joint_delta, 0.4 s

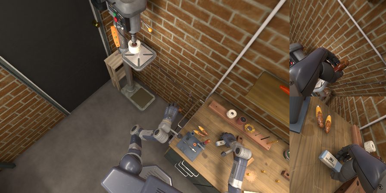R joints 33 67 -55 66 63 -76 -40, 641 -198 23, 13 -17 -98, 57 82 -7, 46, tips 15 16 124, 21 77 125, 4 78 125, -13 78 122, -28 79 109. L joints 30 55 -42 125 -4 -95 34, 536 213 259, 69 16 -71, -69 -16 -70, 17, tips 15 -30 124, 20 -62 126, 3 -61 126, -14 -60 121, -28 -56 109. Torso joints 520. Base. Camera 95 106 1295, 33 28 -90, 63 -78 -1

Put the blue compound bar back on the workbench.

R492551520499522457519501t500499499i500500500m500501500r500500500l500500500 L499502501500501498500485t503467486i500519493m501510496r500504498
